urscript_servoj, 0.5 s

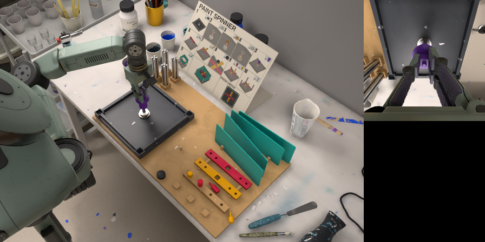R joints -85 104 70 114 69 102 52, 598 179 151, 0 0 -100, -100 -8 0, 15. Torso joints 590. Camera 146 -634 1195, 37 48 -80, 78 -62 -1
servoj([-1.4870, 1.8197, 1.2186, 1.9817, 1.1966, 1.7842, 0.9111])
rq_move(223)
set_torso([0.590])

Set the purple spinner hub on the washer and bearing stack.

servoj([-1.4947, 1.7808, 1.2671, 2.0220, 1.2464, 1.7465, 0.9021])
rq_move(238)
